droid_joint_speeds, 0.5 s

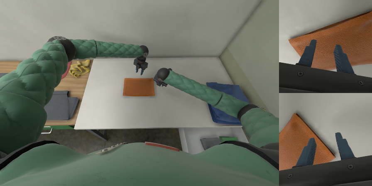R joints 34 41 -62 112 28 -85 91, 686 -171 922, 35 -7 -94, -50 -86 -12, 42. L joints 75 17 -105 76 80 -76 29, 809 1 921, -9 12 -99, -57 -82 -5, 39. Torso joints 930. Base. Head 0 58. Camera 135 -2 1674, 52 0 -85, 0 -100 0

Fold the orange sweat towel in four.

[-0.03, 0.06, -0.17, 0.09, -0.21, 0.28, -0.31, 0.62, -0.07, -0.20, 0.02, -0.16, -0.02, -0.02, 0.70, 0.60, -0.001, 0.000, 0.000, 0.000, 0.00, 0.00]
